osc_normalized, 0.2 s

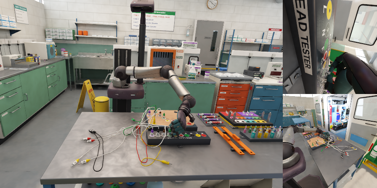R 615 263 54, 15 -83 -53, 98 18 -1, 0, tips 17 36 106, 18 56 109, 6 45 63, -10 43 56, -22 42 51. Base. Camera 1384 43 506, -95 8 -30, 7 100 5

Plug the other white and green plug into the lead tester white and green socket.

[0.012, 0.003, 0.042, 0.000, 0.000, 0.000, 1.00, -0.013, -0.043, 0.037, -0.010, 0.037, 0.040, 0.000, 0.000, 0.000, 0.000, 0.000, 0.000, 0.000, 0.000, 0.000, 0.000, 0.000, 0.000]
